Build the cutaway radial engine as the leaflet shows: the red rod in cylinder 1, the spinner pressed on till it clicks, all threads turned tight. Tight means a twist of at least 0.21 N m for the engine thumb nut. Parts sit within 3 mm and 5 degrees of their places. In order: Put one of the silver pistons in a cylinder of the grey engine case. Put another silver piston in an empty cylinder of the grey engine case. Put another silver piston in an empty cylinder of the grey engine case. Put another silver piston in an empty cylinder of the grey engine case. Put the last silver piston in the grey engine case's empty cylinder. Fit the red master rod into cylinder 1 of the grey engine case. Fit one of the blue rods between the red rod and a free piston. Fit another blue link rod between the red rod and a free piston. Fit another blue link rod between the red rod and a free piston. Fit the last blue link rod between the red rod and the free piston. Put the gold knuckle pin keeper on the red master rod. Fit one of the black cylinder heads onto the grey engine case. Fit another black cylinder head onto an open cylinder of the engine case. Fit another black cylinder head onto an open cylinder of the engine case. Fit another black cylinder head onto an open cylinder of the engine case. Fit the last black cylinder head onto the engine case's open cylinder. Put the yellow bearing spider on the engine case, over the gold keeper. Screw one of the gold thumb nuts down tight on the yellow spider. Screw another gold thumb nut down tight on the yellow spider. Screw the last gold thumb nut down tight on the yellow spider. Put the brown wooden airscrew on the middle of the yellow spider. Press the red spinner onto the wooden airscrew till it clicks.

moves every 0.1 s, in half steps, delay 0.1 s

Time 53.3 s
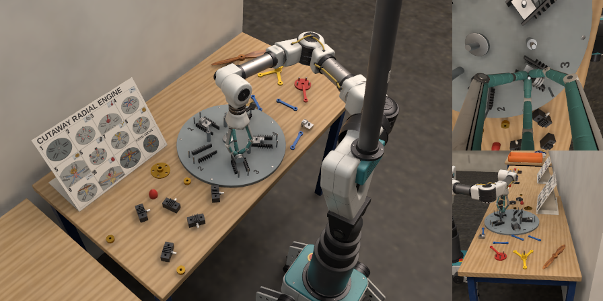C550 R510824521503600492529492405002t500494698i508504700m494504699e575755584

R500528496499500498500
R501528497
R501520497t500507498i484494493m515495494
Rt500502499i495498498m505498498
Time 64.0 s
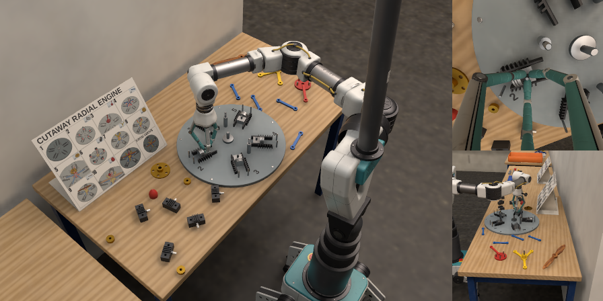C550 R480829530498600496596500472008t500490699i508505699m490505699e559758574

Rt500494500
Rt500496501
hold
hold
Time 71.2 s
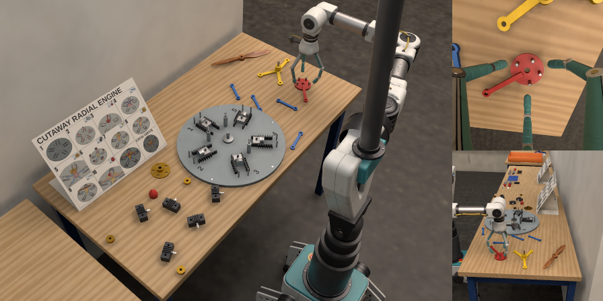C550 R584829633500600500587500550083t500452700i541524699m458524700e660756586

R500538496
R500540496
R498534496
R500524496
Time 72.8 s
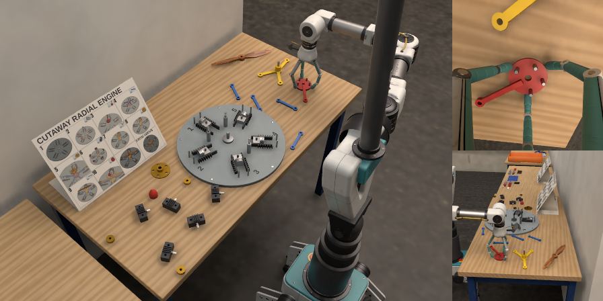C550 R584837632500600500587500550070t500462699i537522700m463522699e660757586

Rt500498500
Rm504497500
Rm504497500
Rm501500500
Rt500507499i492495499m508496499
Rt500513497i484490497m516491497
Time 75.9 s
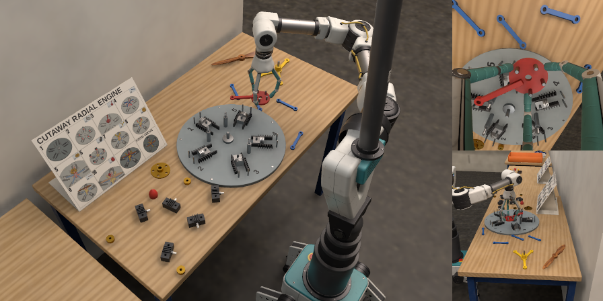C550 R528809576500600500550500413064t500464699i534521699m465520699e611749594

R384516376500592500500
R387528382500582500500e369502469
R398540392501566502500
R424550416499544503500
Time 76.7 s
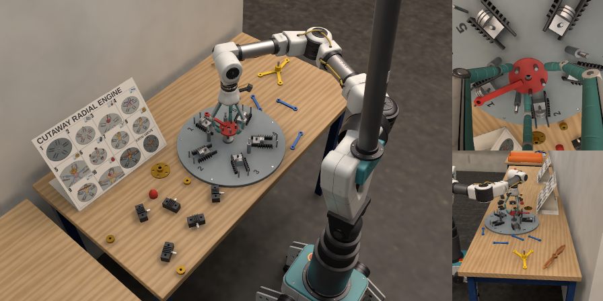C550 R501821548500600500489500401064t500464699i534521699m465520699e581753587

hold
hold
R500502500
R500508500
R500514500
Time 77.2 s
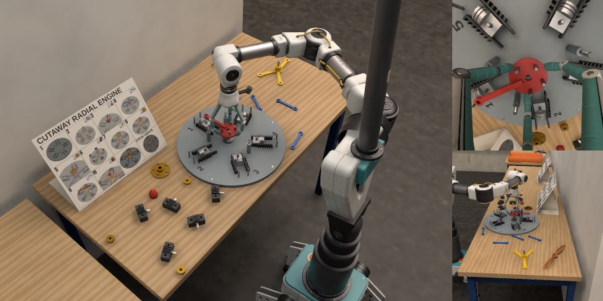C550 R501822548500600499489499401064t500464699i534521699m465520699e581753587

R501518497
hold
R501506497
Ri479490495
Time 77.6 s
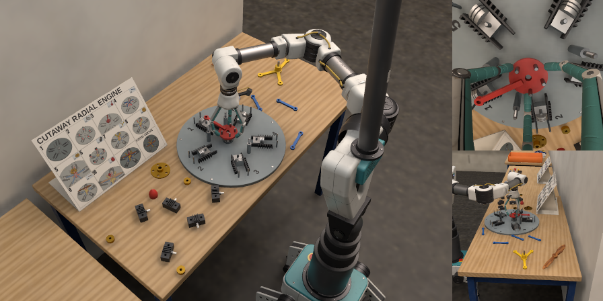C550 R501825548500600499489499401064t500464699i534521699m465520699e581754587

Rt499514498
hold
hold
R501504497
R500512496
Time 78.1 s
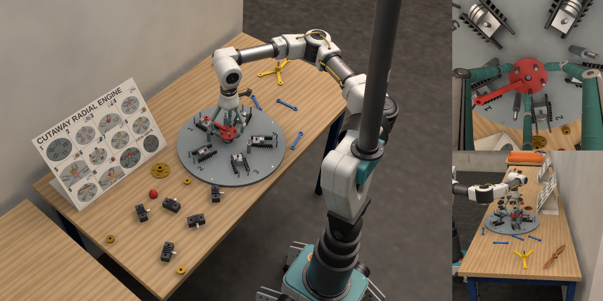C550 R501825548500600499489499401064t500464699i534521699m465520699e581754587

R500520496
R500522496
hold
hold
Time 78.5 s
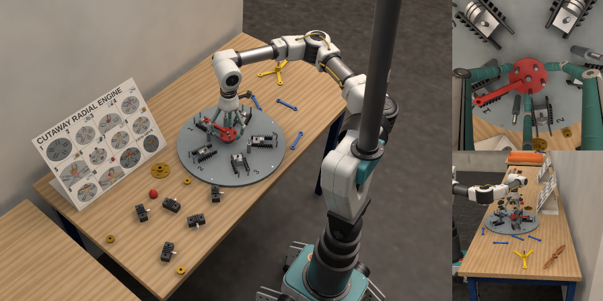C550 R501828548500600499489499401064t500464699i534521699m465520699e581756587

R501500497
hold
hold
R502504499t499514498i480490496m523488495
R502512499
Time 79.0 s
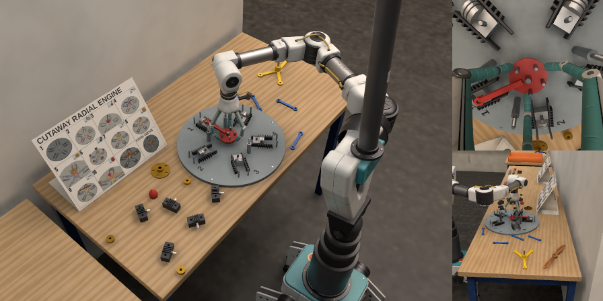C550 R501829548500600499489499401064t500464699i534521699m465520699e581756587

R502514499
R501512497t499510498i485492497m518491496
Rt500503499i495497499m506497499
Rt500499500i501500500m499500500
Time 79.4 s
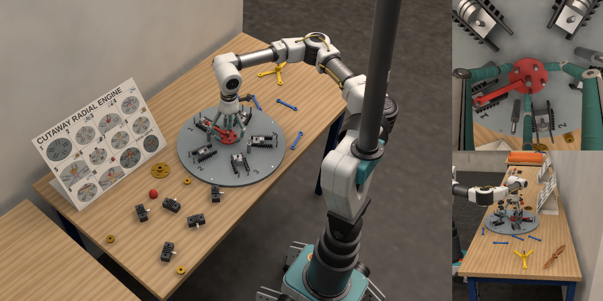C550 R501832548500600499489499401065t500464699i534521699m465521699e581758587

Rt500499500i501501500m499501500
Rt500498500i501501500m499501500
Rt500498500i501501500m498501500
Rt500493500i505503500m495502500
Rt500493500m495502500
Ri503501500m498501500
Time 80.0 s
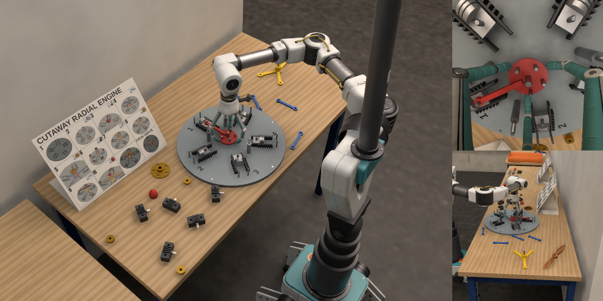C550 R501832548500600499489499401076t500457699i539523699m460523699e581758587

Rm501500500
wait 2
R501484497
R501466497t500503500i498498500m502499500
R501442497t500508500i493495500m507496500
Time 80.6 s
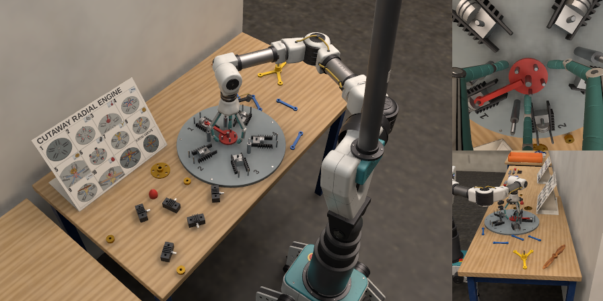C550 R501830548500600499489499401079t500455699i540523699m460523699e581757587

R505426502t500512500i490494500m510494500
R523434517500502500500t500512500i490494500m510494500
R548450538500506500500t500511500i490494500m510494500
R577472563500514500500t500511500i490494500m510494500
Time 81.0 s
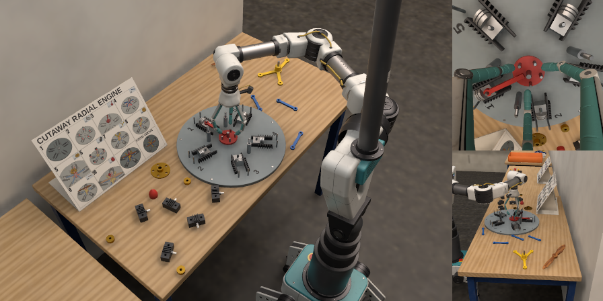C550 R504820550500600500488499401050t500470699i528516699m472516699e585753589

R600486580500522500500t500510500i490494500m510494500e618494533
R613494591502528499500t500502499i497498499m503498499
R618496595502530499500t500508498i490495497m510494497
R619498597501532497500t500502500i498499500m502499500
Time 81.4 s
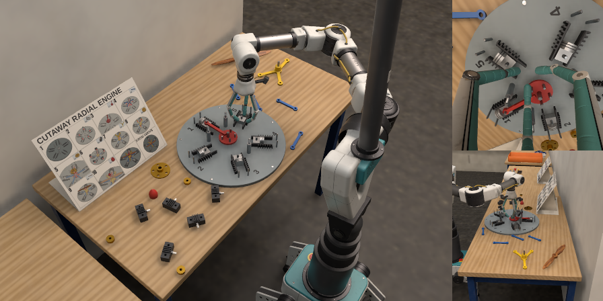C550 R520819564499600500475500403029t500479698i519510698m482511698e605752594

R619500597499532498500t500504500i494497499m505497499
R618504595499532498500t500498502i502501502m498501502
R618508595500532500500t500503499i496498499m505497499
R618516595502532499500t500498501i503501502m498501502
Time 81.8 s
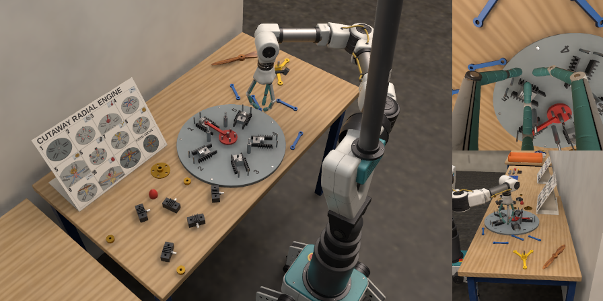C550 R539819580499600499458499409023t500482699i515509699m485509699e627754594

R615524594502532499500i502501501
R609538586502528499500m496502501
R594550576502524499500
R571556555502518499500
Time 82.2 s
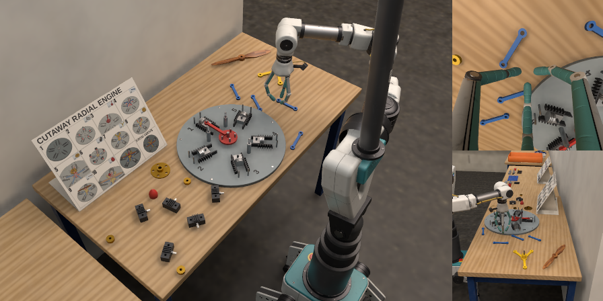C550 R557825595499600500444500417027t500480700i517510700m483510699e646756591

R543554533
R522538515
hold
hold
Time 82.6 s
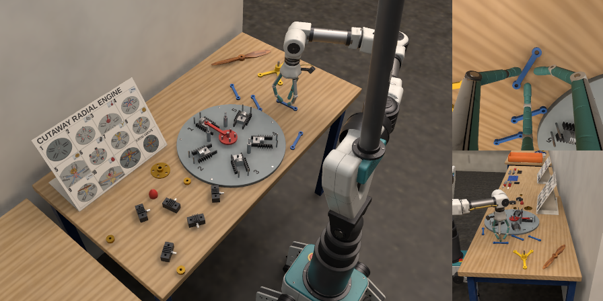C550 R563832599500600500440500420027t500480700i517510700m482510699e651757589

hold
hold
R500514496
R500528496
R500532496
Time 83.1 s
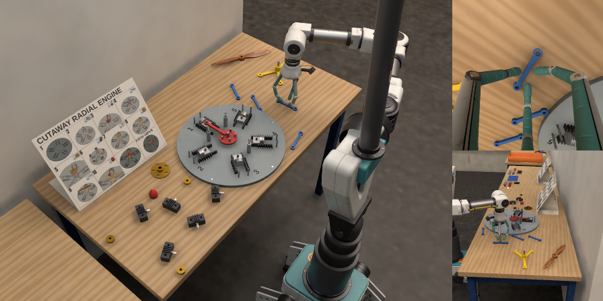C550 R563834599500600500440500420027t500480700i517510700m482510699e651758589

R501524497
R501512497
R501504497500500500500
hold
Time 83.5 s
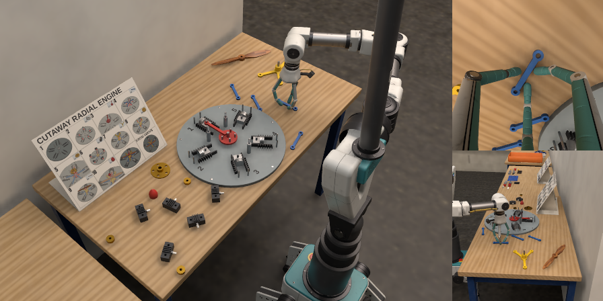C550 R563837599500600500440500420027t500480700i517509699m482510699e651758589

Rt500503500i498499500m502499500
Rt500505500i496498500m504498500
hold
Rt500505500i496498500m504498500
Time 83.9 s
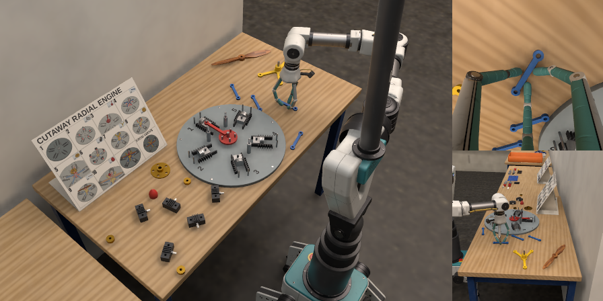C550 R563837599500600500440500420020t500483700i514508699m486508699e651758589

Rt500505500i496498500m504498500
Rt500505500m504498500
Rt500506500i496498500m504497500
Rt500501500i500499500m504497500
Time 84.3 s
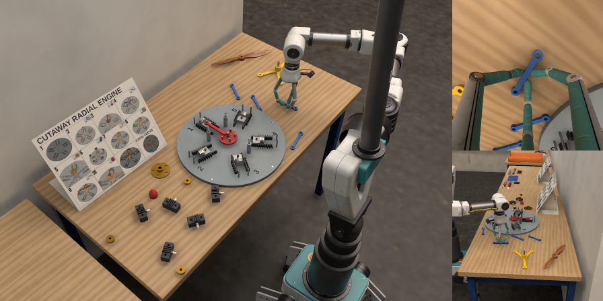C550 R563837600500600501440501420013t500485700i510507700m490507700e651758589

Ri501500500m504497500
Rm505496500
Rt500505498i496497498m504498498
Rt500511496i489493496m510495495
Rt500516495i484490494m516492493
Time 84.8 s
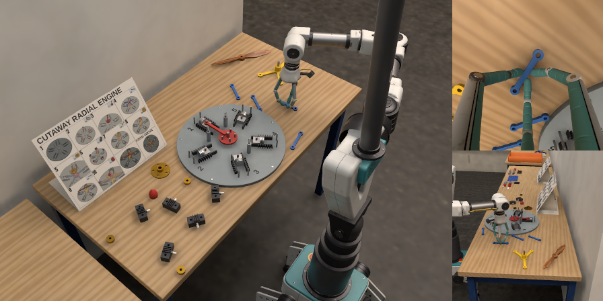C550 R563837599500600501440500420011t500485700i510506699m492505699e651758589

Rt500516495i486490494m514489493
Rt500515495i489490495m510489495
Ri490490495m509488495
hold
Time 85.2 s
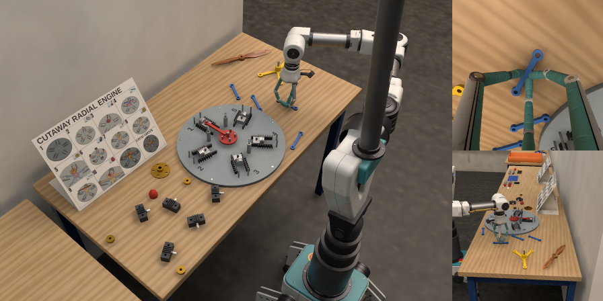C550 R563838600500600501440500420006t500487699i506505698m496505698e651758589

hold
R500486496i491489495m508487495
R499470494
R492440486500498500500e496484502
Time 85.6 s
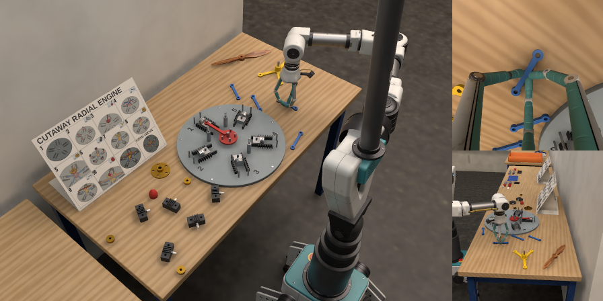C550 R563837599500600500440500420005t500486699i506505698m496505698e651758589

R481414474500494500500e487478505
R460404447500486500500e466476512
R439410422500478500500i492489495m507486495
R418430396500472500500
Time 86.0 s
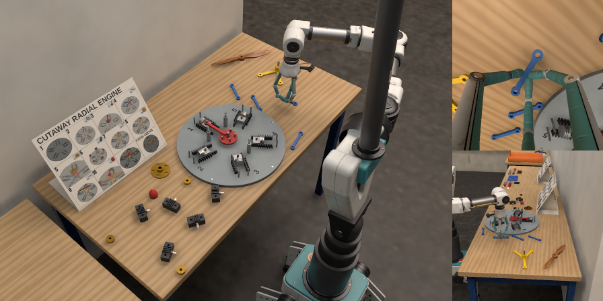C550 R559825595500600500443500418005t500486699i506505698m496505698e646755591

R405450381500470500500
R397468369500468500500i488492494m513491494
R393482367500468500500e367490516
R392494365500468500500e358490507
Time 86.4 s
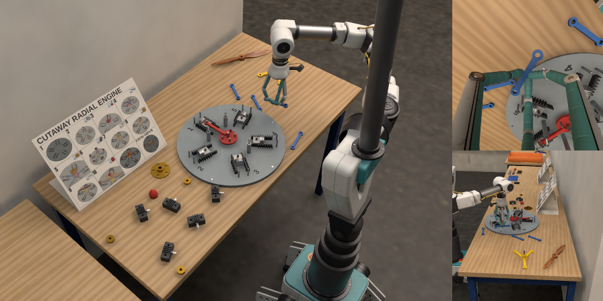C550 R544817577500600500458500409005t500486699i505505698m496505698e628753594

R392502365500468500500e353490498
R395510366500470500500
R401520374500472500500
R422530399498480501500
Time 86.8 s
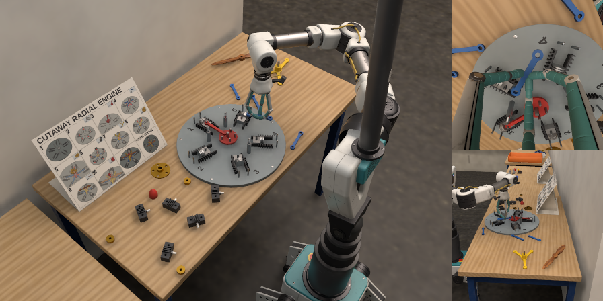C550 R527818556500600501474501403005t500487699i505505698m496505698e603751593

R445536428
R471528459
hold
hold
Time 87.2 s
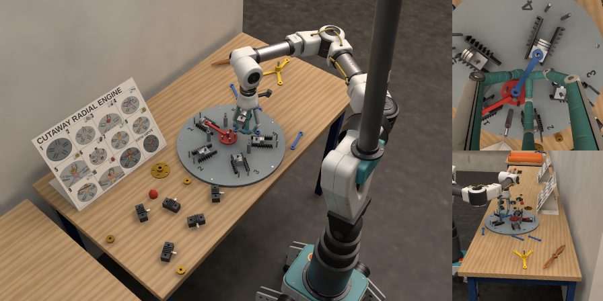C550 R518823545500600500481500402005t500487699i505505698m496505698e593753591

Ri488490494m512489494
hold
hold
R500498496505500502500
R500500496510500501500
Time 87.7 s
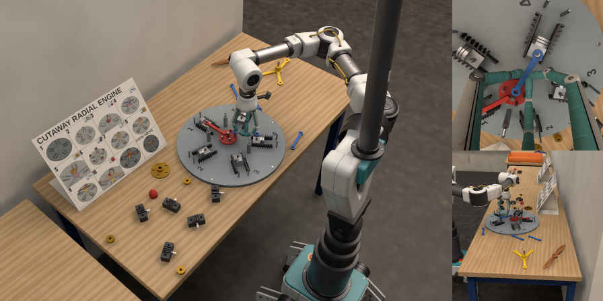C550 R518823544500600500481500402005t500486699i505505698m496505698e593754591

R499502494
R500506496506500499500
R501514497
R501518497
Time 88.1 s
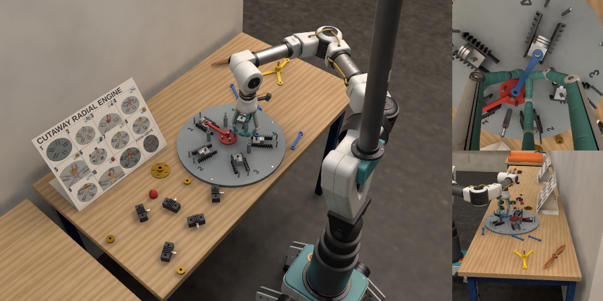C550 R517824544499600504481504402005t500486699i505505698m496505698e591753591

R501516497
hold
hold
hold
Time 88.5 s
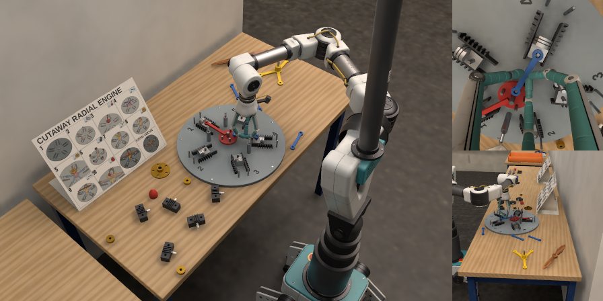C550 R517827544500600504481504402005t500486699i505505698m496505698e591755591

hold
R501506497
R502514495502500499500m511488494
R502516495
R500512496t500511497i491492496m509491496
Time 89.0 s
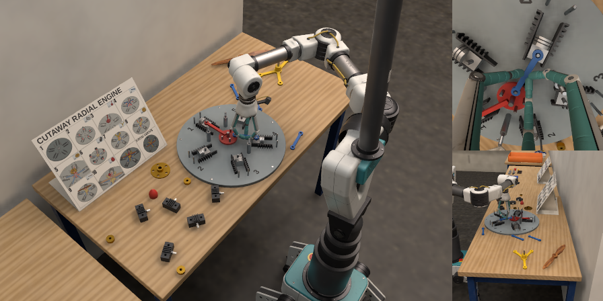C550 R518828544500600505481505402005t500486699i505505698m496505698e591755591

Rt500504499i497497499m503497499
Rt500499500i501500500m500501500
Ri501501500m499501500
Rt500499500i501501500m498501500
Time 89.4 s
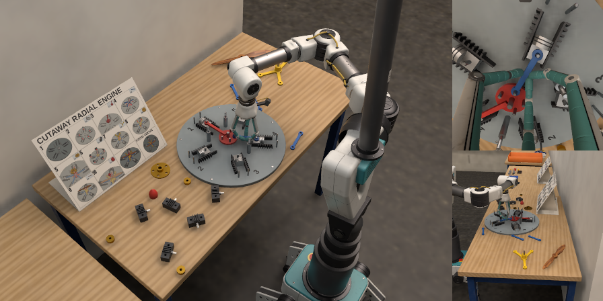C550 R518830544500600505481505402009t500484699i507506698m495506698e590756590

Rt500498500i502501500m498501500
Rt500495500i506503500m493503500
Ri507503501m491503501
Rt500498500i506502501m492502501
Rt500501500i504501501
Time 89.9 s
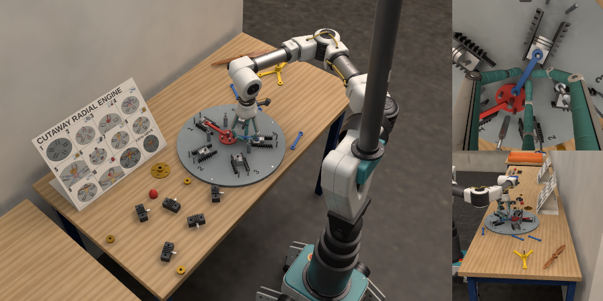C550 R518830544500600505481505402022t500479699i513509699m487509699e590756590

hold
Rm499500500
Ri501500500m499500500
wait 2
R502484499t500499500i501500500m499500500
R508470498500496500500
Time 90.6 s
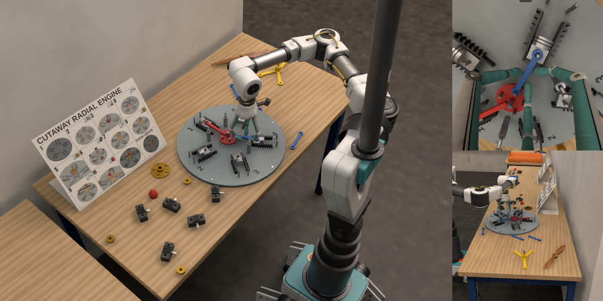C550 R518829544500600505481505402025t500481699i516510699m484510699e590756590

R532454501500484500500
R563446502500464500500
R601452506497438499500
R627464508497418499500e631488522
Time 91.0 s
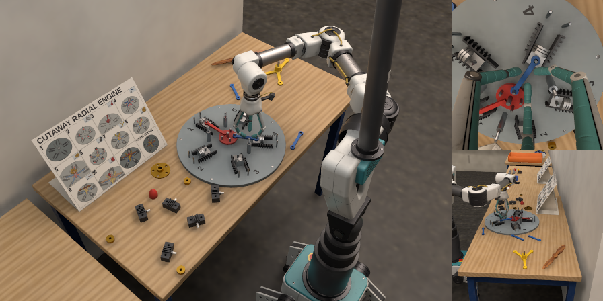C550 R525822545499600505497505400026t500480699i517510699m483510699e598753592

R642480509496404497500e655496520
R647492511496398497500
R649504510498396496500
R646516509497396495500
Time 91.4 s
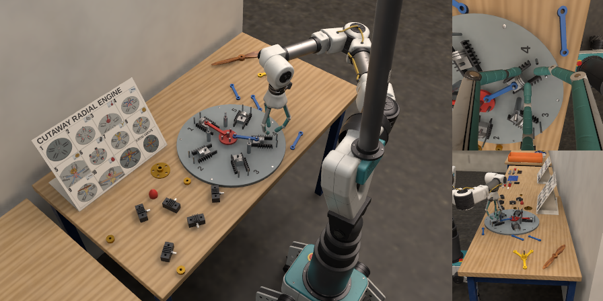C550 R548820547498600502549503413026t500480699i517510699m483510699e623753595

R632536508499402494500
R610552506499414494500
R576562502500436496500
R546558500499460498500
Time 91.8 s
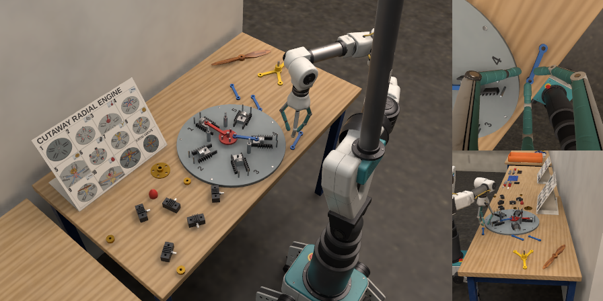C550 R567827548499600500584501446026t500480699i517510699m483510699e644756592

R520540498
hold
R501506497
hold
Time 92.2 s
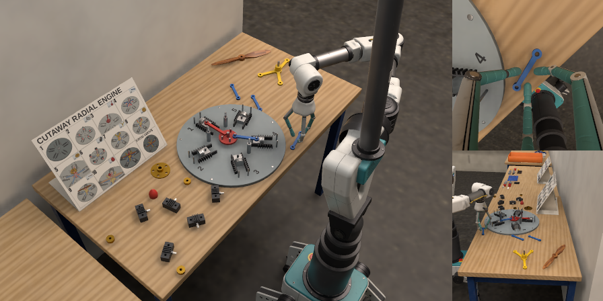C550 R570833548500600500588500453026t500480699i517510699m483510699e647758591

hold
R501498497
R501506497
R500520496
R500528496
R498526496
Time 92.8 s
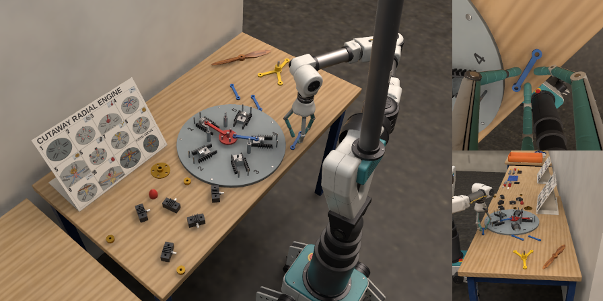C550 R570835548500600500588500453026t500480699i517510699m483510699e647758591

R501518497
hold
hold
hold
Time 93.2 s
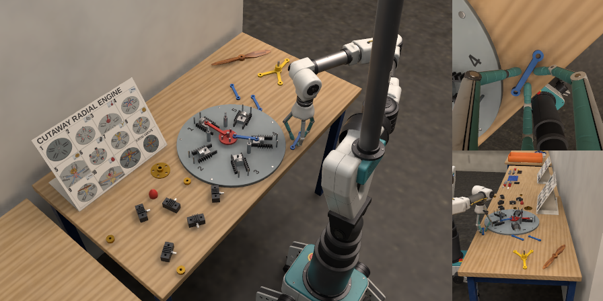C550 R570837548500600500588500453026t500480699i517510699m483510699e647759591

Rt500505500i497498500m503498500
hold
Rt500505500
Rt500505500i497498500m503498500
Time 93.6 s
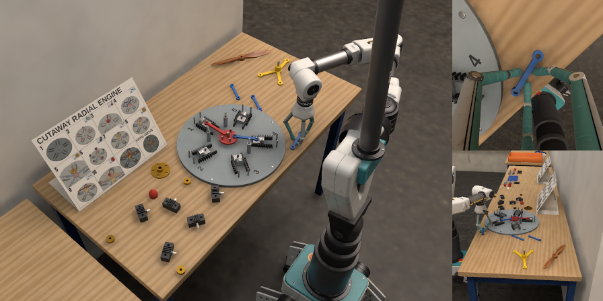C550 R570837548499600500588500453020t500483699i514508699m486508699e647759591

Ri497498501m503498501
Rt500505500i497498501m503498501
Rt500500499i496498500m500501500
Ri495498500m500501500
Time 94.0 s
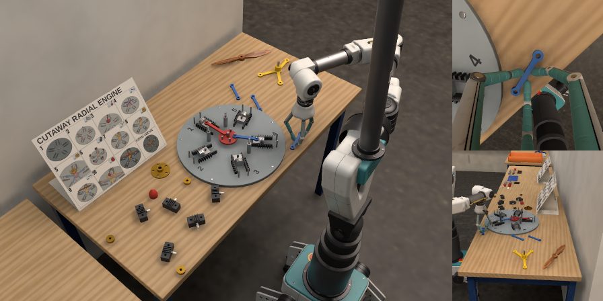C550 R570837548500600500588500453016t500485700i513507700m487507700e647759590

Ri495497500
Rt500504499i497498499m504498499
Rt500509498i491495496m510494496
R498502496t500514496i485492494m516490494
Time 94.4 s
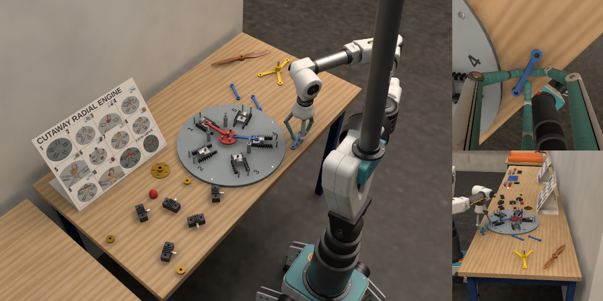C550 R570837548500600500588500453014t500485699i511506699m488507699e647759591

Rt500514495i485491494m514490494
Ri490490496m509490496
Rt500513496i493490496m507490496
Ri493489496m507489496
